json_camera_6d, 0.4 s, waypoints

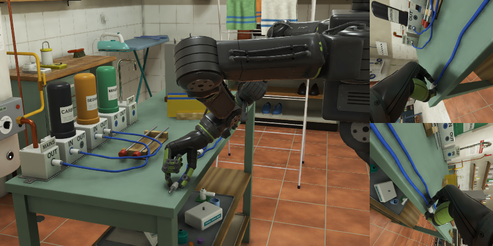R 158 12 1520, 19 62 76, -94 -9 32, 10, tips 15 29 124, 15 65 125, 6 44 74, -10 40 66, -21 39 60. L -23 152 1071, -17 95 -27, 95 9 -31, 6, tips 15 -32 124, 15 -62 125, 7 -43 72, -10 -41 64, -22 -40 58. Base. Camera 474, -1 -96 -29
{"right": {"position": [0.158, 0.012, 1.520], "rotation": [-0.270, 0.778, -0.568, -0.943, -0.095, 0.319], "gripper": 0.010, "thumb": [0.015, 0.029, 0.124], "index": [0.015, 0.065, 0.125], "middle": [0.006, 0.044, 0.074], "ring": [-0.010, 0.040, 0.066], "little": [-0.021, 0.039, 0.060]}, "left": {"position": [-0.023, 0.152, 1.071], "rotation": [0.267, 0.314, 0.911, 0.948, 0.086, -0.307], "gripper": 0.006, "thumb": [0.015, -0.032, 0.124], "index": [0.015, -0.062, 0.125], "middle": [0.007, -0.043, 0.072], "ring": [-0.010, -0.041, 0.064], "little": [-0.022, -0.040, 0.058]}, "base": [0.000, 0.000, 0.000]}

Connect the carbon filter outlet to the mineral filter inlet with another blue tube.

{"right": {"position": [0.159, 0.013, 1.520], "rotation": [-0.269, 0.778, -0.568, -0.943, -0.092, 0.319], "gripper": 0.003, "thumb": [0.015, 0.034, 0.124], "index": [0.016, 0.060, 0.125], "middle": [0.007, 0.044, 0.074], "ring": [-0.010, 0.041, 0.066], "little": [-0.021, 0.039, 0.060]}, "left": {"position": [-0.023, 0.153, 1.071], "rotation": [0.267, 0.314, 0.911, 0.948, 0.084, -0.307], "gripper": 0.000, "thumb": [0.015, -0.041, 0.121], "index": [0.016, -0.055, 0.123], "middle": [0.007, -0.043, 0.072], "ring": [-0.010, -0.041, 0.064], "little": [-0.021, -0.040, 0.058]}, "base": [0.000, 0.000, 0.000]}
